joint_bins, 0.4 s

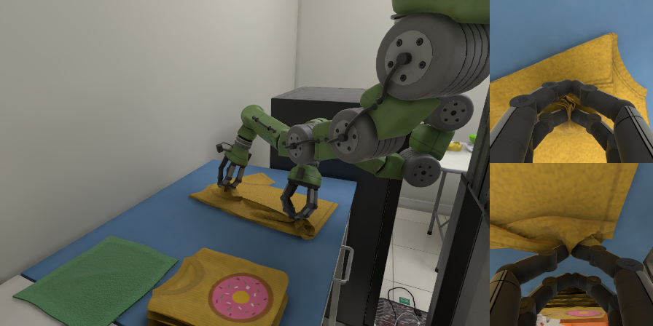R joints -18 -35 36 115 164 124 -9, 343 -5 58, 8 49 -87, -99 14 -1, 0, tips 18 -9 143, 18 7 143, -18 5 143, -18 -5 143. L joints -39 38 20 40 120 110 -35, 629 -105 64, 34 24 -91, 77 -63 12, 0, tips 18 4 147, 18 -5 148, -18 -9 145, -18 7 144. Torso joints 698. Base. Camera 161 702 488, 41 -84 -35, -90 -43 -1

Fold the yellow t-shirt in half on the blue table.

121 131 133 128 122 135 133 0 128 128 128 128 128 128 128 128 128 128 128 128 132 128 142 124 112 153 115 0 128 128 128 128 128 128 128 128 128 128 128 128 128 128 128 128
